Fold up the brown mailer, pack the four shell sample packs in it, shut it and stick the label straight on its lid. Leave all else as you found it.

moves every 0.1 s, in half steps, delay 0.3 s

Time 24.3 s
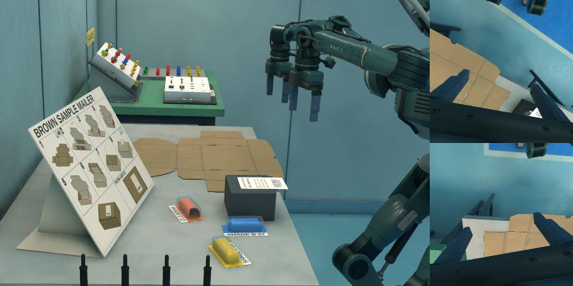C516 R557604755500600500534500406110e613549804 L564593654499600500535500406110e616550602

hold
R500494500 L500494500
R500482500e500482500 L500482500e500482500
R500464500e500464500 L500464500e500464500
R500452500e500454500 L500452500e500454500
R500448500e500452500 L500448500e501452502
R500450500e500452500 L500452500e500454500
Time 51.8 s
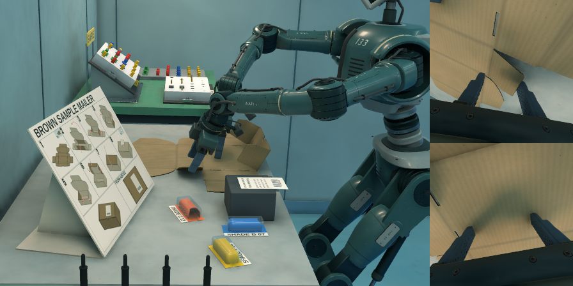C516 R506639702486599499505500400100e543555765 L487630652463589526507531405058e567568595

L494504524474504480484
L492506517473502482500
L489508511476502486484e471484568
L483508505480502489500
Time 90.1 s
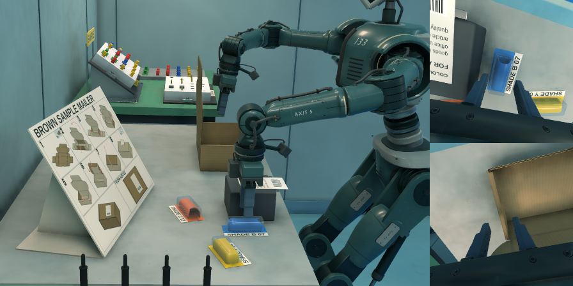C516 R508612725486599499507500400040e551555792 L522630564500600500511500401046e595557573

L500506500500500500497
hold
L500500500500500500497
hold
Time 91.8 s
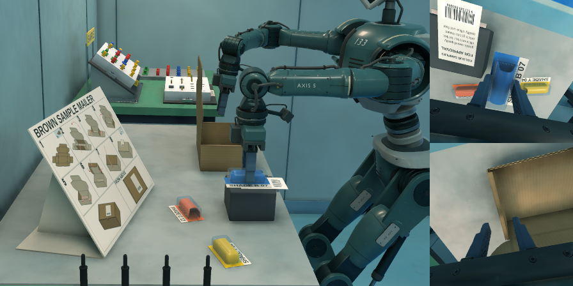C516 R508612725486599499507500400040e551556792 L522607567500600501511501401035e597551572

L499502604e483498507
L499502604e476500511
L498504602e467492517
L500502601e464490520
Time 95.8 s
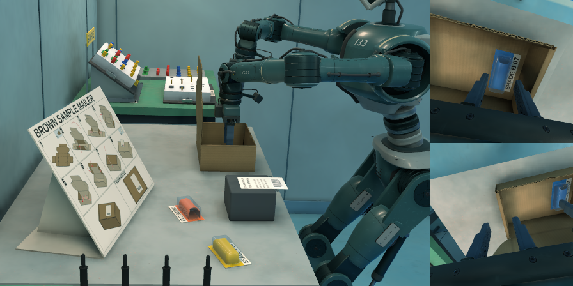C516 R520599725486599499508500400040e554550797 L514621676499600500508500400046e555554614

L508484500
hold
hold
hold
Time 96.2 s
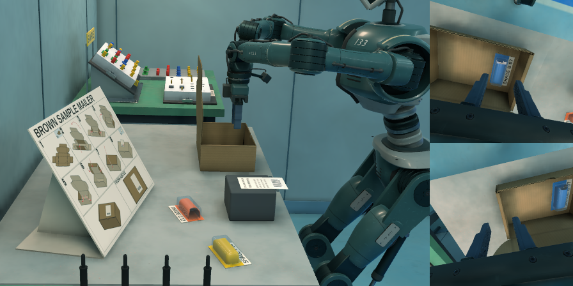C516 R520599725486599499508500400040e553550796 L519608676499600500508500400046e557545612

hold
R502500499
hold
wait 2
B499502498
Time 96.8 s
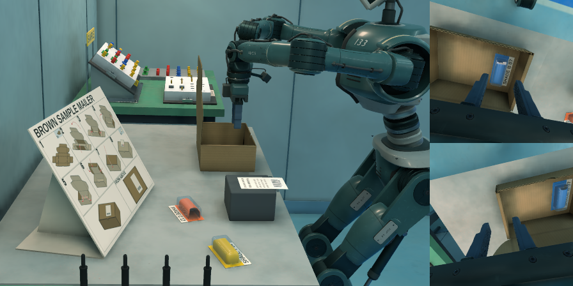C516 R520599725487599499508500400040e553550796 L518608676500600500508500400046e557545612

B497508491
B494516482
B491524474
B489529468
B489530466
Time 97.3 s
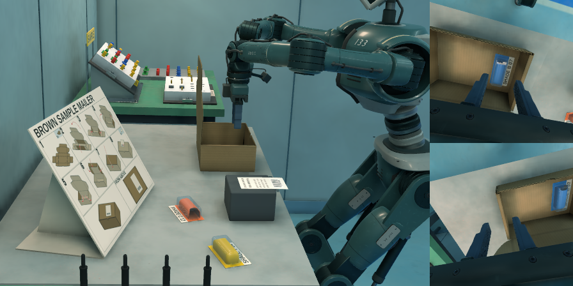C516 R521599725487599499507500400040e555550796 L519608676500600500507500400046e556545611

B489530467
B490527470
B492521476
B495514484
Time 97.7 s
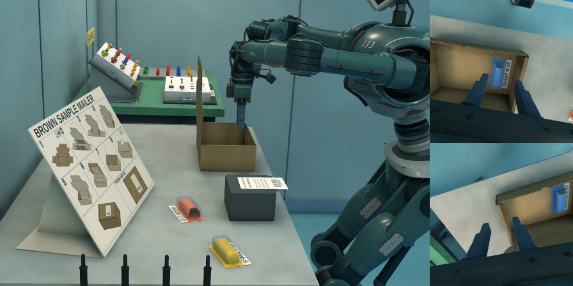C516 R528599724486599500498500400040e569550791 L522608675500600500498500400046e553545608

hold
hold
hold
hold
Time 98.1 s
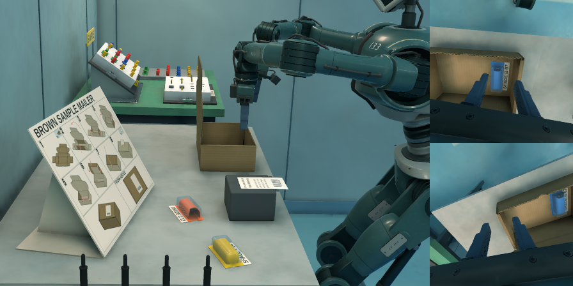C516 R534599722486599501490500400040e579550786 L524608674500600500490500400046e550545604

hold
hold
hold
L493498458500512500500
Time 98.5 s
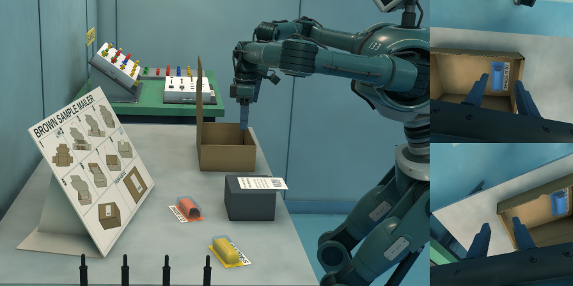C516 R534599723487599501490500400040e579550787 L524608674500600500490500400046e550545604

L486496415500526500500
L483494397500530500500
L485494398500530500500e534500425
L484494401500530500500e539496428
L483494399500530500500
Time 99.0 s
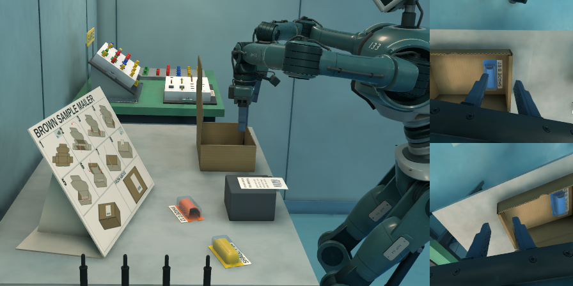C516 R534599723487599501490500401040e579550786 L522608665500600500481500402046e553546597

L479498400500530500500
L475502405500530500500
L469508409498532501500
L464514412498532501503
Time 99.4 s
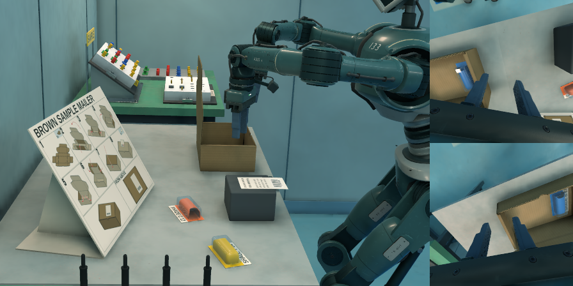C516 R534599723487599501490500400040e579550786 L519607643500600501459501409046e561546581

L456520414498532501500e516508481
L451524418500532500500e510508489
L445526419500532500500e501512498
L445530419498534501500e497514503
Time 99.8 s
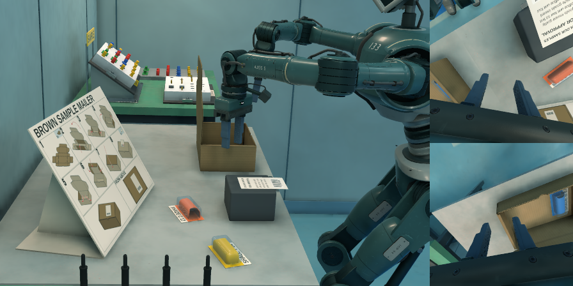C516 R534599723487599501490500400040e579550786 L513608623500600500439500421047e568549571

L444530422499534502500
L443530420501534502500
L443530420500534500500
L447528427498530501500
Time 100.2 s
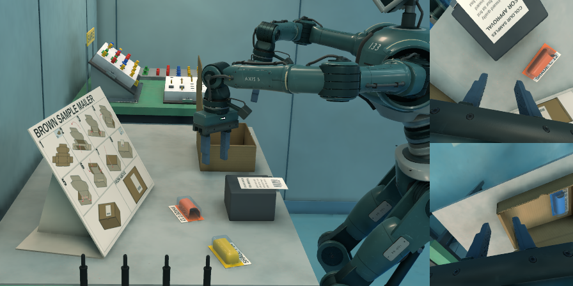C516 R534599722486599501490500401040e579550786 L502614605500600500422501438049e568552571

L467516455499520502500
L488504487
hold
hold
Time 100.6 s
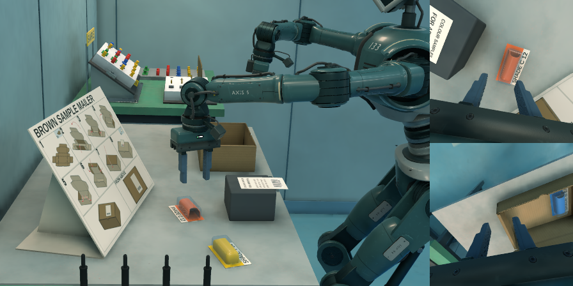C516 R534599722487599502490500400040e579550786 L490620587501600500409501458049e563557576

hold
L500500500
L500520500
L499554498
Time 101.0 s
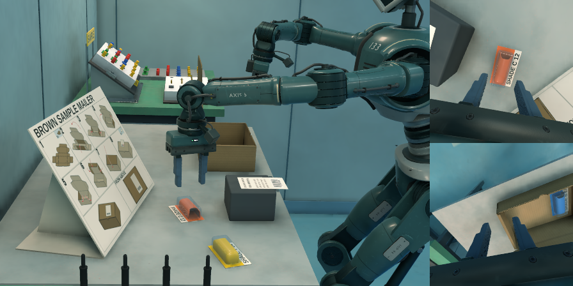C516 R534599723487599501490500400040e579550786 L489621585500600500408500461049e563557577

L499576498e491526513
L500570500500502500500e493526512
L501550502500502500497e496524509
L500528500e496514507
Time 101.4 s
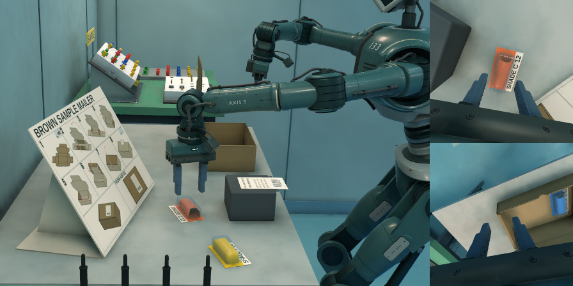C516 R534599723487599501490500400040e579550786 L489628585500600500408500461049e562560577

L500510500500500500497
hold
L500500500500500500497
L500500500
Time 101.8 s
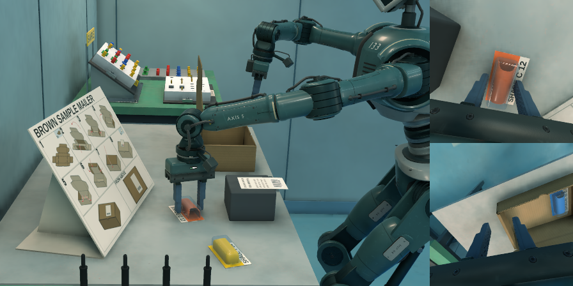C516 R534599722486599501490500400040e579550786 L489638585500600500407500462043e561564579

L500500500500500500497
hold
L500500500500500500497
hold
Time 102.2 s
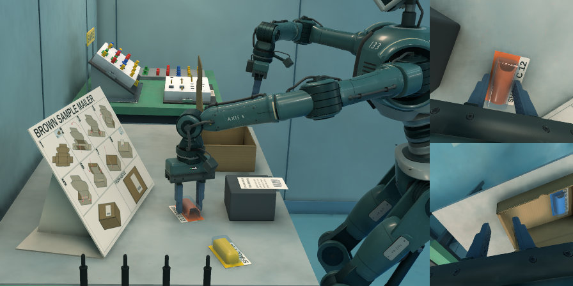C516 R534599722487599501490500400040e579550786 L489638585500600500407500462037e561564580

hold
R503500528 L500454500
R507500558 L501410504500498500500
R511500572 L509394516500494500500
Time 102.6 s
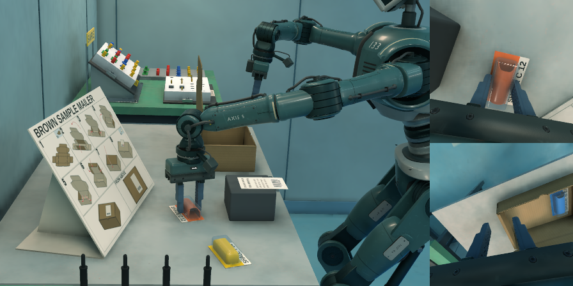C516 R534599723487599501490500401040e579550786 L489638585500600500407500462035e561564580

R508500562 L519410532500490500500
R503500536 L530424550500482500500e517458479
R501500512 L539434568500476500500
L547444576499472498500
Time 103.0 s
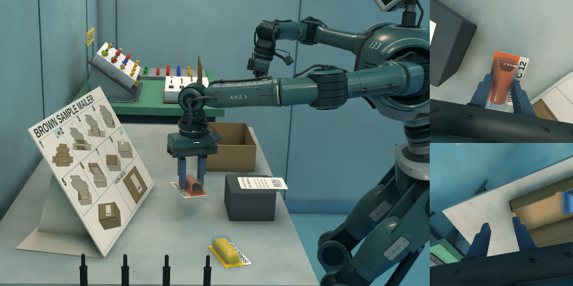C516 R536599734486599501490500401040e586551793 L490620588500600500409500459035e563558576

L550450580499470498500
L553456581502468499500
L558462584502468499500e504480499
L561470583499466498500e501478504
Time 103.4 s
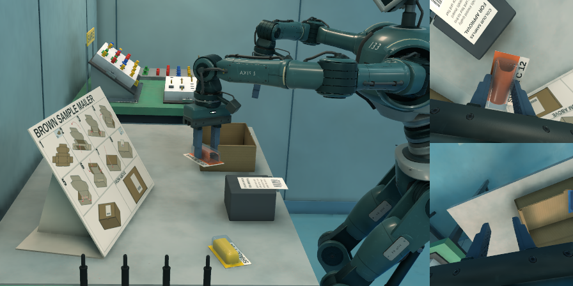C516 R536599737486599501490500400040e589552796 L499606602500600499418499443035e567550572

L561476587499464498500e493480512
L551484590501464498500e485486521
L542490594501466498500e476484533
L529500600502466499500
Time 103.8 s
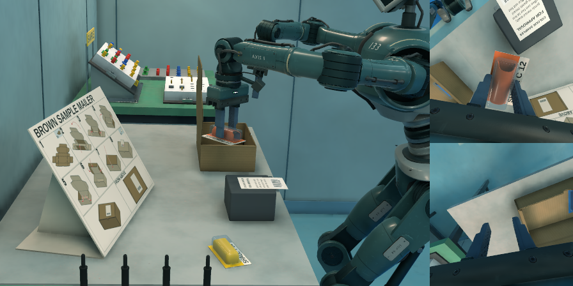C516 R536599737487599502490500400040e589552796 L511599621499600499434499425035e568546571

L515508604500466500500
L508514606499468498500
L499516606502468499500
L497518606502468499500e463496585
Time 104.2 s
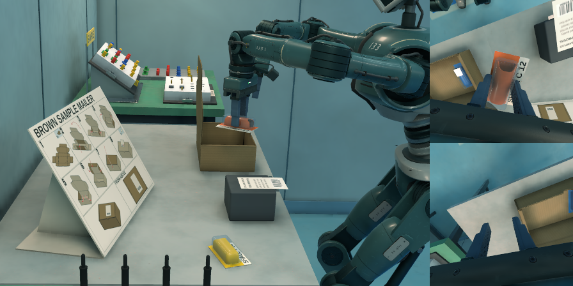C516 R536599737487599502490500400040e589552796 L519597642499600500456500410035e563542579

L497518606500468500500
L498518608501468502500
L498518608501468502500
L497518606500468500500
